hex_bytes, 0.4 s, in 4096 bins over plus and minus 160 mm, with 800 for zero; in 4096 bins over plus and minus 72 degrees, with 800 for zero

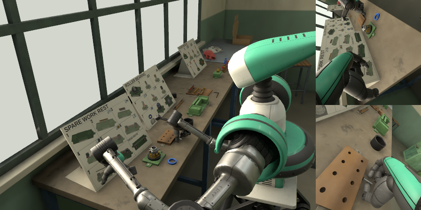R 93 784 1233, 1 100 5, 44 -5 89, 8, tips 18 30 107, 18 63 108, 6 43 75, -10 40 66, -21 39 60. L -196 635 773, -40 91 12, -41 -6 -91, 39, tips 15 -10 125, 15 -83 126, 6 -44 74, -10 -40 66, -22 -39 59. Base. Camera 782, -1 42 91, 100 3 0

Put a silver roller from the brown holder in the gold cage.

8067FA80D800800800FD580083F8008007C4801800800800800800800800800800800800800800800800990800800800800800800800800800800800800800800800800800800
